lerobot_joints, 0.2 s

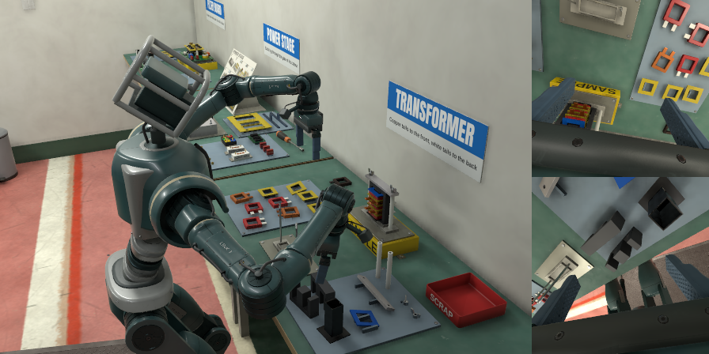R joints 53 78 -42 119 -76 95 -111, 355 -309 984, -5 28 -96, -49 -84 -23, 110. L joints 113 22 -91 79 -71 101 -121, 491 86 1116, 0 0 -100, 0 100 0, 110. Torso joints 373. Base. Camera -149 -1358 1776, 29 85 -43, 94 -34 -4
{"right_j1.pos": 53.4, "right_j2.pos": 77.9, "right_j3.pos": -42.4, "right_j4.pos": 118.6, "right_j5.pos": -76.0, "right_j6.pos": 95.4, "right_j7.pos": -111.3, "right_grip.pos": 100, "left_j1.pos": 112.6, "left_j2.pos": 22.0, "left_j3.pos": -91.2, "left_j4.pos": 79.0, "left_j5.pos": -70.6, "left_j6.pos": 101.0, "left_j7.pos": -121.3, "left_grip.pos": 100, "t1.pos": 373.0, "forward.pos": 0.0, "left.pos": 0.0, "turn_left.pos": 0.0}

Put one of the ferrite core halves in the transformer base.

{"right_j1.pos": 61.5, "right_j2.pos": 70.8, "right_j3.pos": -51.2, "right_j4.pos": 119.2, "right_j5.pos": -79.5, "right_j6.pos": 97.0, "right_j7.pos": -106.1, "right_grip.pos": 100, "left_j1.pos": 112.5, "left_j2.pos": 22.1, "left_j3.pos": -91.3, "left_j4.pos": 79.2, "left_j5.pos": -70.7, "left_j6.pos": 100.8, "left_j7.pos": -121.2, "left_grip.pos": 100, "t1.pos": 375.1, "forward.pos": -0.1, "left.pos": 0.0, "turn_left.pos": 0.0}
